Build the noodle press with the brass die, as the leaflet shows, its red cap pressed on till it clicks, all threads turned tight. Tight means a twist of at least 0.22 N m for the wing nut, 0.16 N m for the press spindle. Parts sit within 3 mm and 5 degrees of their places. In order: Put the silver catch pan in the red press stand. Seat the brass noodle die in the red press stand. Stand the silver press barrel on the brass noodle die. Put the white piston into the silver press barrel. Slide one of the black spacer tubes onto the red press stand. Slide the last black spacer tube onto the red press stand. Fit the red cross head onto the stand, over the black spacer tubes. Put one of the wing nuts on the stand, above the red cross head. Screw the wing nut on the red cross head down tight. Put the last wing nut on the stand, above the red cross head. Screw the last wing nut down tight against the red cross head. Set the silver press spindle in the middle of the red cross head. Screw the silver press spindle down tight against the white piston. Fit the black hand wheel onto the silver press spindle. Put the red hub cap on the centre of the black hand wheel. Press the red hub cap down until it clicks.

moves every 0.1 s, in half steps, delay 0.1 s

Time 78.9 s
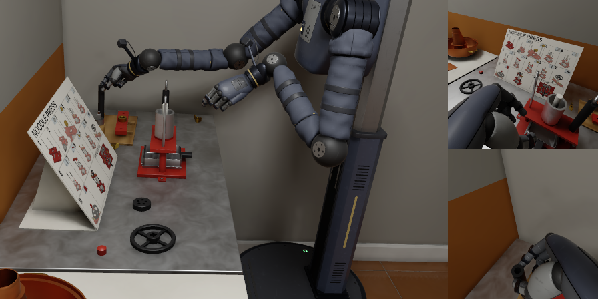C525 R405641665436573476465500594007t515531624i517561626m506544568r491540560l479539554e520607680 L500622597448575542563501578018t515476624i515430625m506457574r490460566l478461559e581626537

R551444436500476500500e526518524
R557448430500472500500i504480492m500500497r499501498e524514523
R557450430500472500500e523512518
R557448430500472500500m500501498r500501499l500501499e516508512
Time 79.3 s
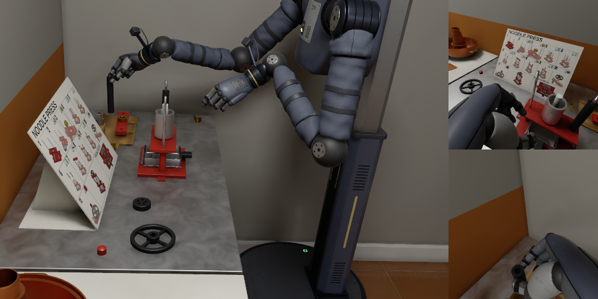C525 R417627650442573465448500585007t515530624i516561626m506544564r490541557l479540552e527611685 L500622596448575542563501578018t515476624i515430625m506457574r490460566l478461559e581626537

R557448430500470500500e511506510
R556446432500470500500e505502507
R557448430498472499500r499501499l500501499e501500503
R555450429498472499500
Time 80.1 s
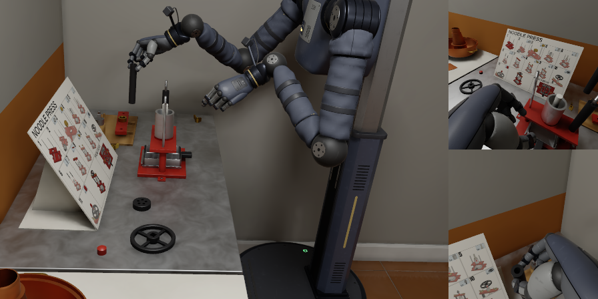C525 R442605619462573444417500556008t515530624i517560626m506545562r490542556l478542551e527612684 L501622596448575542563501578018t515476624i515430625m506457574r490460566l478461559e581626537

R555446429498472499500e476486481
R554448431498472499500t504520494r500501500
R553452432500472500500
R549454437500474500500e465472485
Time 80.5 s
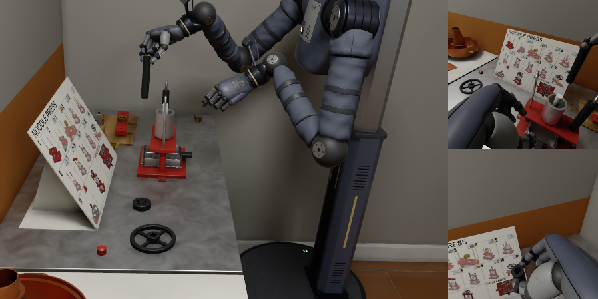C525 R452595605472573438409500541008t515530624i517560626m506545562r490542556l478542551e523610680 L501622596448575542563501578018t515476624i515430625m506457574r490460566l478461559e581626537

R546456442500478500500e461464494
R540462450500480500500e460458500
R535468455498482499500e467466495
R527486467499486497500e482482491
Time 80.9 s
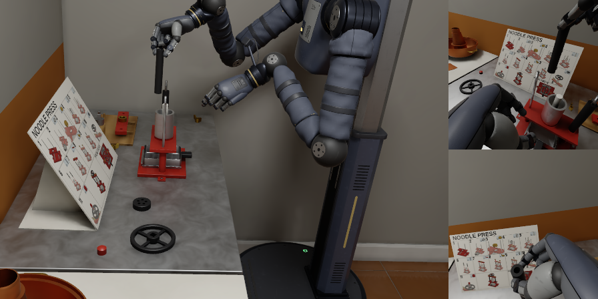C525 R463586592483573434403500525008t517530624i517560626m506545562r490543556l478542551e515603678 L500622596448574542563501578018t515476624i515430625m506457574r490460566l478461559e581626537

R521500475501490498500
R511506486500494500500
hold
hold
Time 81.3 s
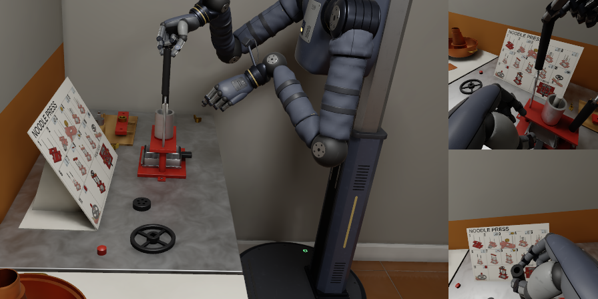C525 R468585587489573433401500517008t517530624i517560626m506545562r490543556l478542551e513601676 L501622596448575542563501578018t515476624i515430625m506457574r490460566l478461559e581626537

hold
hold
R498502504501500498500
R497504505
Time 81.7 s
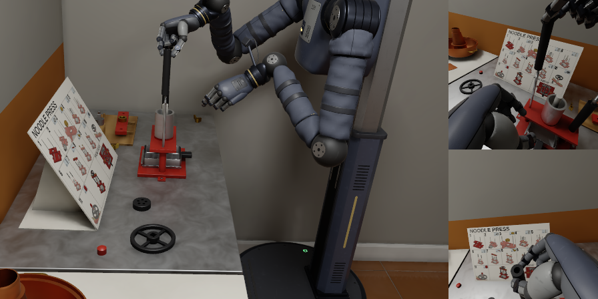C525 R467585587489573433401500517008t517530624i517560626m506545562r490543556l478542551e513601676 L500622596448575542563501578018t515476624i515430625m506457574r490460566l478461559e581626537

R497508505
R499508502
R500508500
R501508498
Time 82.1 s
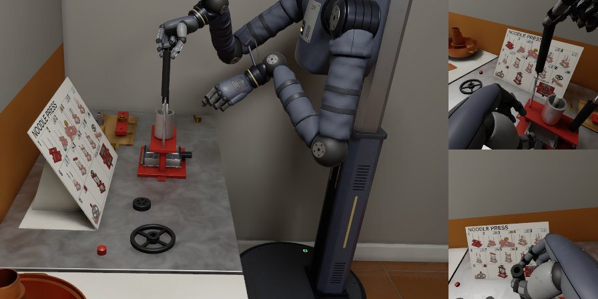C525 R467587588489574433401501517008t517530624i517560626m506545562r490543556l478542551e514602677 L500622597448575542563501578018t515476624i515430625m506457574r490460566l478461559e581626537

R502510501
R502508501
R500508500
R500508500
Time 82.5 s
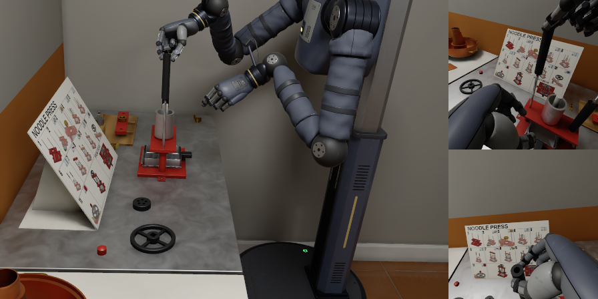C525 R467588588489574433401501517008t517530624i517560626m506545562r490543556l478542551e515603677 L501622596448575542563501578018t515476624i515430625m506457574r490460566l478461559e581626537

R500506500
hold
hold
hold
R500526500
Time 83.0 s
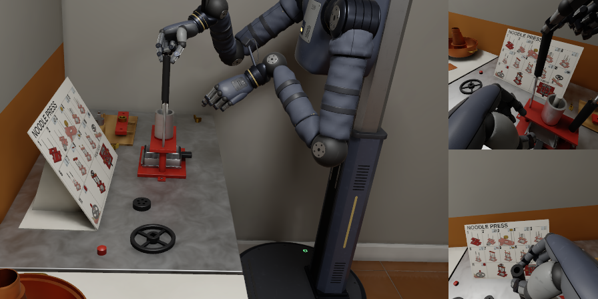C525 R467590588489574433401501517008t517530624i517560626m506545562r490543556l478542551e516603678 L501622596448575542563501578018t515476624i515430625m506457574r490460566l478461559e581626537

R500556500
R502578501
R502584501e537528525
R500584500e534524521
